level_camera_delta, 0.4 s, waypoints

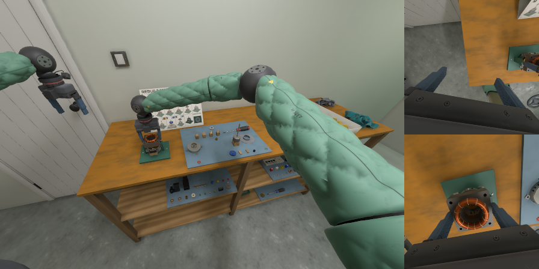R -282 497 574, 0 100 0, 97 0 24, 84. L -596 311 552, 0 100 0, 100 0 -7, 110. Camera 1460, 0 63 78, 100 -1 0

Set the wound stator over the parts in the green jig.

R500503500500500500491 L499500500
